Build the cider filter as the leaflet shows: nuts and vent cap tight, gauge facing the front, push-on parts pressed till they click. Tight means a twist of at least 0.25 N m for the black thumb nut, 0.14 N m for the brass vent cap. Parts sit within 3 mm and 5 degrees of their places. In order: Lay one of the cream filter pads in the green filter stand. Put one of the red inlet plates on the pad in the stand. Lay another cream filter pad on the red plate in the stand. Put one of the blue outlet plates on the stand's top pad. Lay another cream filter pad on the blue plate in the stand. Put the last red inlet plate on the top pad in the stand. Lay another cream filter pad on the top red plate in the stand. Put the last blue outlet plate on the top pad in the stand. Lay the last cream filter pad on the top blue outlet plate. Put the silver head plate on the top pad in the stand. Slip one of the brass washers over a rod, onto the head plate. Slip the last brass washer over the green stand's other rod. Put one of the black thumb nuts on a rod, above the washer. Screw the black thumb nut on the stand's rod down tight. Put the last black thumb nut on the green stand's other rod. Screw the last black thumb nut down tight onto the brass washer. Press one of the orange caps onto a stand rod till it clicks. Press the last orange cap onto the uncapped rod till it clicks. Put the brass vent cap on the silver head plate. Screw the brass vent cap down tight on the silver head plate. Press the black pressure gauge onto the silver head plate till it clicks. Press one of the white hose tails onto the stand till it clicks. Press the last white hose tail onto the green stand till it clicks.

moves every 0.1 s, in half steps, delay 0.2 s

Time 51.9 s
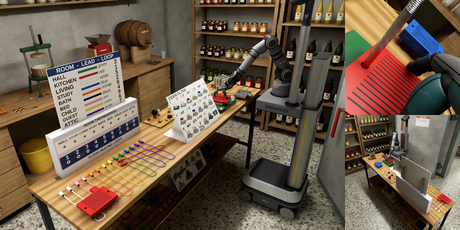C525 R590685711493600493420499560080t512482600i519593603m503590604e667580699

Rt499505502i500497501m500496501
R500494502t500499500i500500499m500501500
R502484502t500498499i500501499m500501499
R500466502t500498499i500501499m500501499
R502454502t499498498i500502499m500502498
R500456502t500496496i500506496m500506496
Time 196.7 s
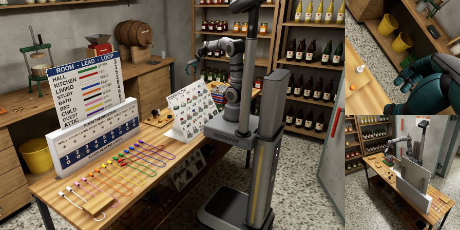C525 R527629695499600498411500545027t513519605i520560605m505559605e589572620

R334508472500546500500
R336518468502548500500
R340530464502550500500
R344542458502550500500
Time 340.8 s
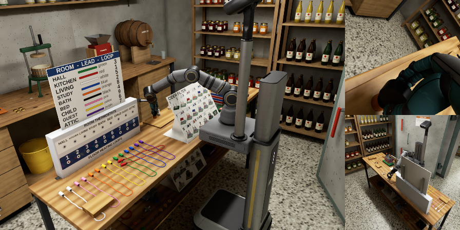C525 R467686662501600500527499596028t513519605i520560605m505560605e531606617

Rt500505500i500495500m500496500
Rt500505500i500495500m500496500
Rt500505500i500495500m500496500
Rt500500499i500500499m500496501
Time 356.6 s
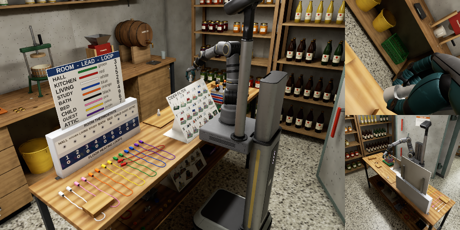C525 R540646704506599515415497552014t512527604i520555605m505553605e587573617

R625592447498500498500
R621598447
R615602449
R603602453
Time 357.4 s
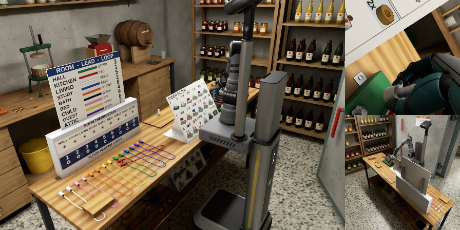C525 R576676688505599514415497553014t512527604i520555605m505553605e593573616

hold
hold
hold
Rt503515495i498491498
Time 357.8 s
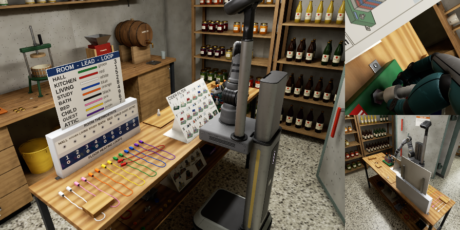C525 R580682686506599514415498552014t512527604i520555605m505553605e599574620

hold
R498500500
R496500500
hold
hold
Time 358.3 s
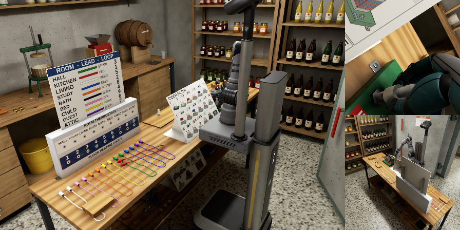C525 R580682686506599514415498552014t513527604i520555605m505552605e599574620

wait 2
R500502502498500502500
R500506502496500502500
R500510502494500504500t500515495i499490497
R498512502
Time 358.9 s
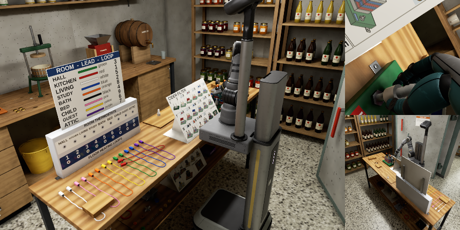C525 R580682686506599514415498552014t514527605i520555605m505552605e599574620

R498514502496500502500
R498514502
R500514502
R500514502
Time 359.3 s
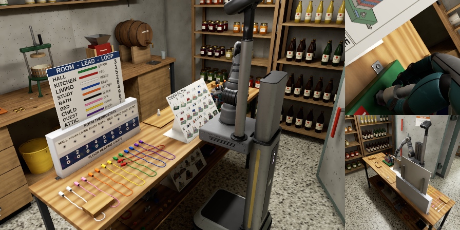C525 R579684686504599511415498552014t512527604i520554605m505553605e601576623

R500514502
R500512500
R500508502
hold
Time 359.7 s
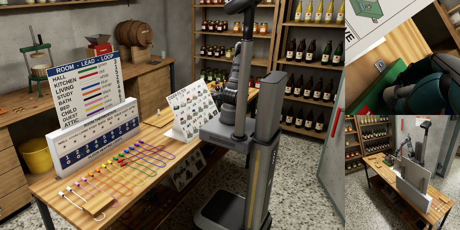C525 R580687686504599511415498552014t512527604i520554605m505553605e603577625

hold
hold
R498508502
R498514502
hold
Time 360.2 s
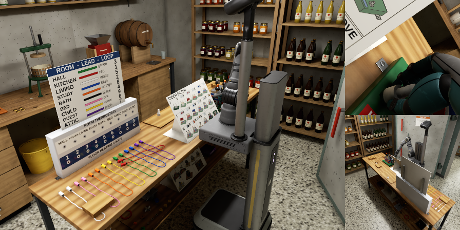C525 R580687686504599511415498552014t512527604i520554605m505552605e603577625

R500508502t502516495m500494498
R500500502
R500494502
R500494502
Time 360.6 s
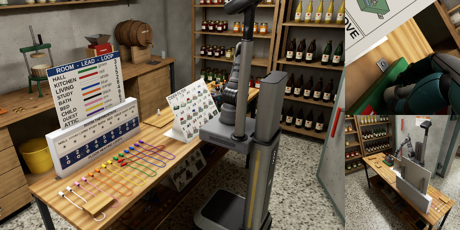C525 R579688686504599511415498553014t512526604i520554605m506552605e604577625

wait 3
R500498502t501508498i499495499m500497499
Rt499500500i500499500m500499500
R500490502t500499500i500501500m500501500
R498476502t500499500i500502500m500502500
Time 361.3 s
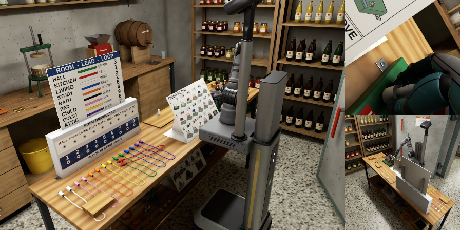C525 R579687686504599511415498552015t513526605i520555606m506553606e603577625

R494446504500498500500t500498500i500502500m500502500
R482420506498496500500t500498500i500502500m500503500
R460396516496490500500t500492500i500508500m500508500
R436386525494484502500t500492500i500507500m500508500
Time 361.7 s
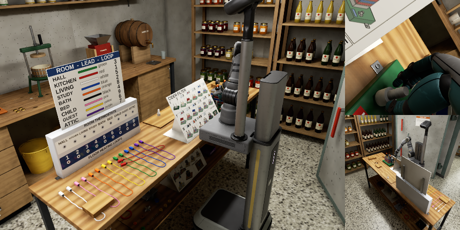C525 R579680687504599511414498552020t513523605i521557606m506555606e598574620

R410384535492476502500i499504500
R392390537490474502500
R378398537490472502500
R368404533490474502500
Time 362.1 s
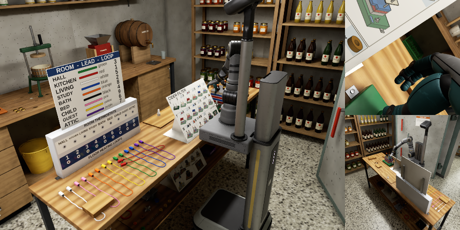C525 R566660692503600507409499541035t512516605i520563606m506563606e590572614

R360414529492474502500
R352424520492474502500
R346440512492472502500
R342454502492472502500
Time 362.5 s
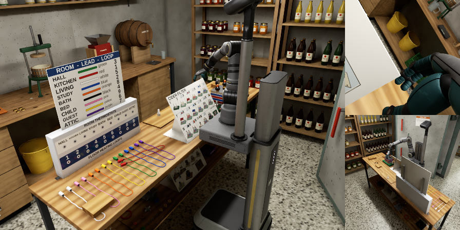C525 R543645696502600502404501527035t512516605i520563606m506563606e589573620

R340476492492472502500
R338496480490472502500e463544584
R342522468490470502500
R348542458490470502500
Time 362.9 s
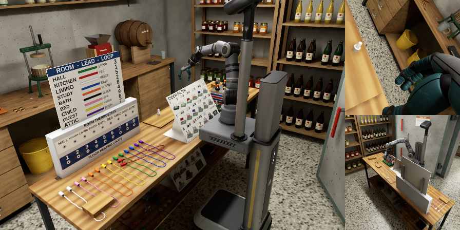C525 R516640695502600497401502510035t512516605i520563606m506563606e585579633

R361566449492470504500
R371584441492472504500
R387602437492472504500
R401612435492472502500
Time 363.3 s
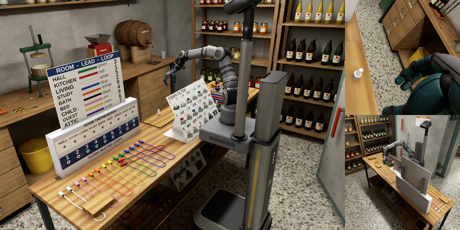C525 R491649686502600491400502492035t512516605i520563606m506563606e574589645

R421618437492476502500
R437616443494482502500
R458594458496488502500
R476568474
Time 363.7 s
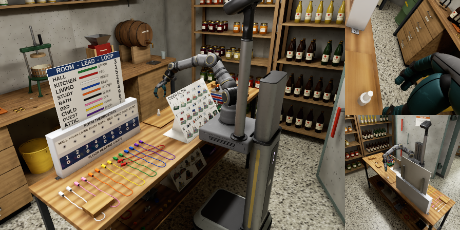C525 R476668675504599487403501478035t512516605i520563606m506563606e563600650

R490536488
hold
hold
hold
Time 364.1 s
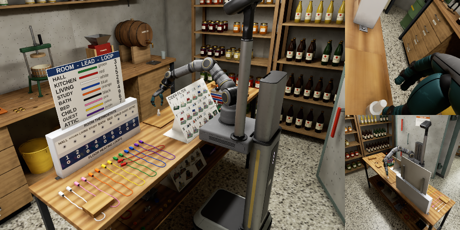C525 R473677671503599486403500475035t512516605i520563606m506563606e560604652

hold
hold
hold
R502498500
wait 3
R502510500
R502524500
R502548500500502500500
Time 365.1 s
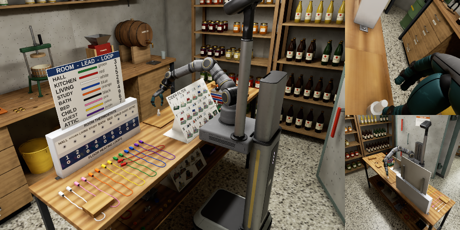C525 R473677671503599486403500475035t512516605i520563606m506563606e561604652

R500564500
R500572500
R500566500
R500548500
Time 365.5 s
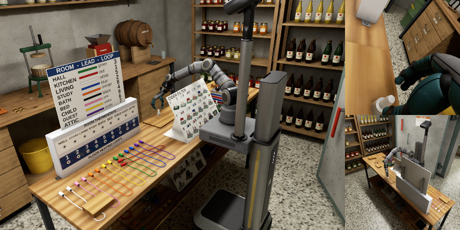C525 R473685671503599486403500476035t512516605i520563606m506563606e560608654

R502530500
hold
hold
hold
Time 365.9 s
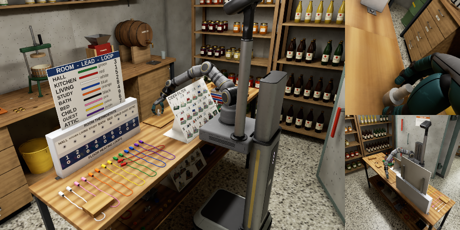C525 R473693671503599486403500476035t512516605i520563606m506563606e559612655

hold
Rt500508500i500494500m499494500
hold
Rt500508499i500493499m500494499
Rt500506499i500493499m500494499
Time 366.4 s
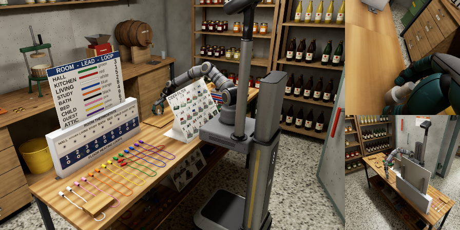C525 R474693671503599486403500476026t512520605i520559606m505559606e559612655

Rt500505500i500494500m500494500
Rt500499500m500495500
Rt501502499i500500499m500499499
Rt501510497i500498498m500498498
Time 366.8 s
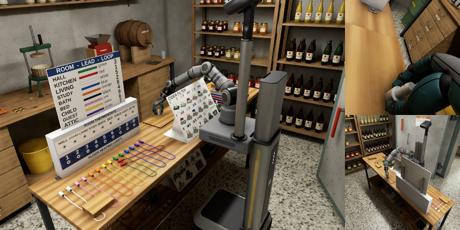C525 R474693671503599486403500476018t512523605i520554606m505554606e559612655

Rt502517495i499496498m500496498
R500500500t501516495i499494498m499494497
Ri499492498m499492497
hold
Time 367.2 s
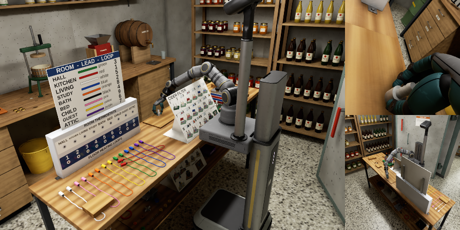C525 R474693671503599486403500476015t513526604i520554605m506555605e559612655

R500496502
R500492502
R506480510500504500500
R514464522502512500500
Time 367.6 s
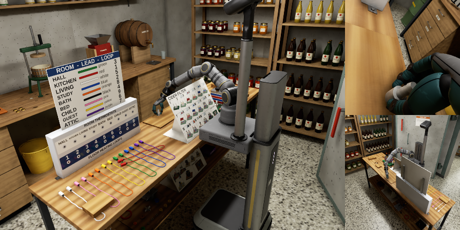C525 R473693671503599486403500476015t513526604i520553605m505554605e559612655

R530448546502522500500
R545438574502528500500
R565438599502532500500
R577444617502532500500
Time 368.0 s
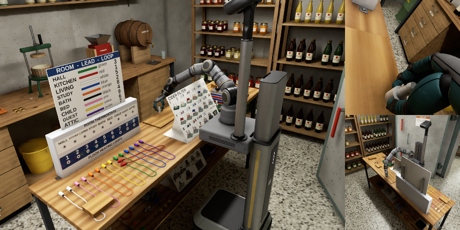C525 R477686678502599487401500486015t513526604i520553605m505554605e563606654

R587452623502530500500
R593460627502528498500
R599466625502526498500
R603470621502524498500
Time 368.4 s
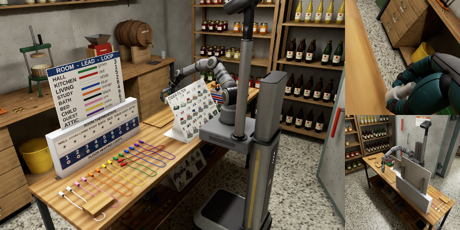C525 R491677698500599488400500504015t513526604i520553605m505554605e571603656

R607472617504524500500
R613474613504524500500
R617476609504524500500
R623478605502524500500
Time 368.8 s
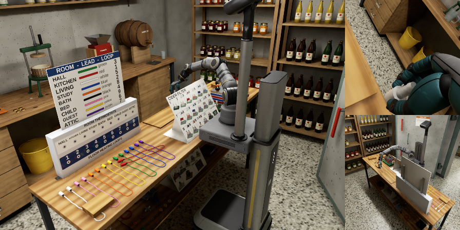C525 R508672719498599490402500518015t513526604i520553605m505554605e577606659

R627482597502524500500
R633486589502524500500
R639488579502526500500
R643490570502526498500
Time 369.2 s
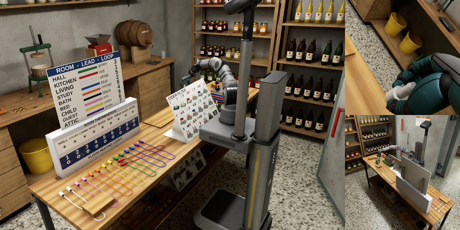C525 R529669736497600491405500532015t513526604i520553605m505554605e583611662

R649494556504526498500
R654498542504524498500
R658502524502520500500
R658506506502516500500
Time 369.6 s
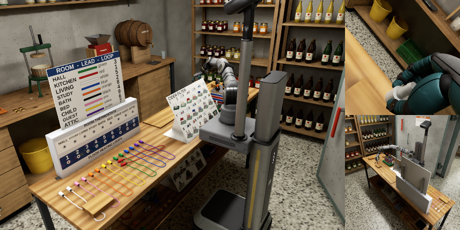C525 R554668747496600493411499546015t513526604i520553605m505554605e591615664

R656512486
R652516466
R645524448
R637530431
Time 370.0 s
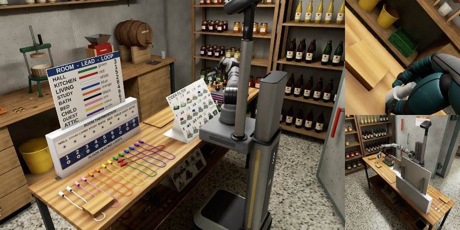C525 R581670747495600495415499552015t513526604i520553605m505554605e604613661

R623540419
R605548417
R579548427
R551540447
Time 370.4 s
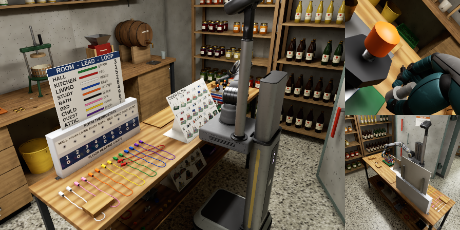C525 R603676735495600495415498552015t513526604i520553605m505554605e617607652

R526526468t500513496m500492497
R510514486
hold
hold
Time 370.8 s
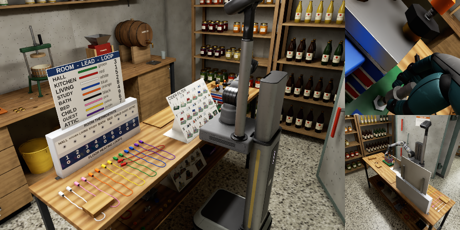C525 R610682728495600495415498552015t512526604i520553605m505554605e622605649

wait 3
R496498500
hold
R496500500
hold
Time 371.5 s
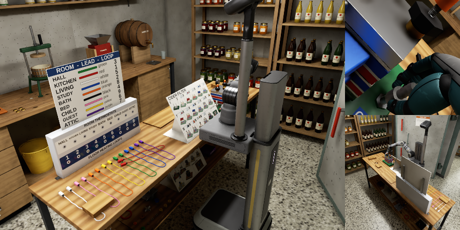C525 R610682728495600495415499552015t512526604i520553605m505554605e622605649

R498500500
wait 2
R498500500e506504496
R498504498498500500500
R496506498
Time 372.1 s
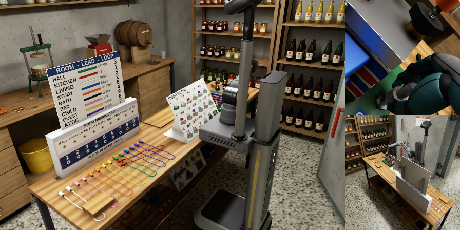C525 R610682728495600495415499552015t512526604i520553605m505554605e622605649

R498510498498500502500
R496512498
R498514498
R498514500
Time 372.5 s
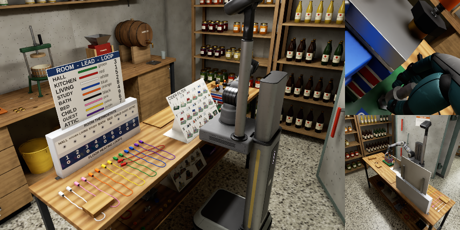C525 R610683727495600494415499552015t512526604i520553605m505554605e623607649

R498514500t502514496i498493498m500492497
R498514500
R498510500
R500508500
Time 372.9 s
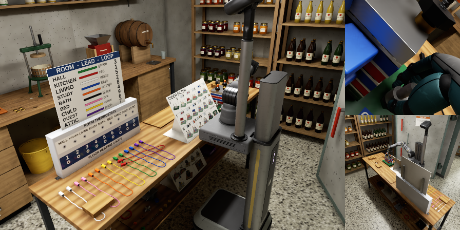C525 R610686727494600493414498552015t512526604i520553605m505554605e623608649

hold
hold
R498502500
hold
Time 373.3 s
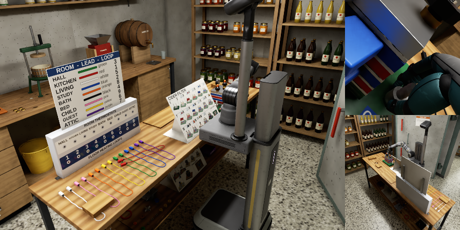C525 R610687727494600494415498552015t512526604i519553605m505554605e623608649

hold
R498508500
R498512500
hold
R498508500
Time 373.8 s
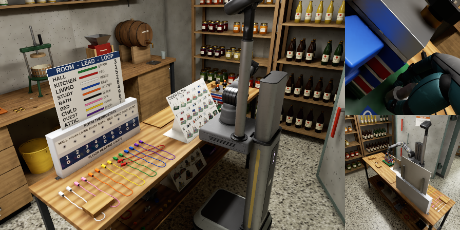C525 R610687727494600494415498552015t512526604i519553605m505554605e623609649

R498500500
R498494500
R498494500
hold
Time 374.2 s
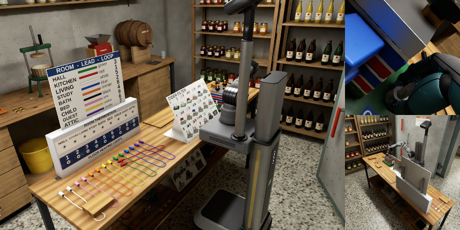C525 R610687727494600494415498552015t512526604i519553605m505554605e623608649

hold
Rt501507498i500497499m500496499
Rt500501500i500499500m500499500
R498488500t500499500i500501500m500501500
R500474500t500499500i500502500m500502500
R506444504t500498500i500502500
R516418508t500498500i500503500m500502500
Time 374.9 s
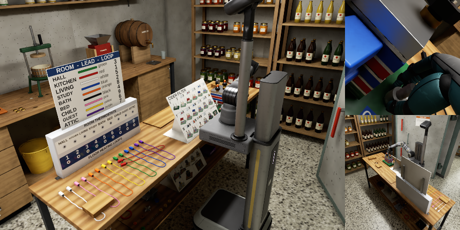C525 R610686727494600493414499552019t512524605i519554605m505556606e623608649

R534396508t501491500i500509500m500508500
R554386501t501490500i500509500m500509500
R570384475
R577386445i500504500
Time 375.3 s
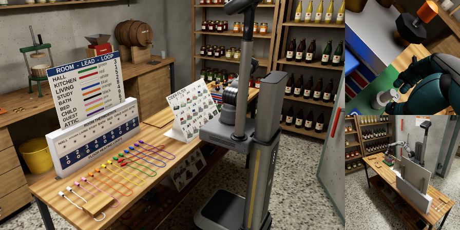C525 R613673728494600494415498552029t512519605i519560605m505561606e622604647

R571396421
R561406413498500500500
R545428426
R531450448
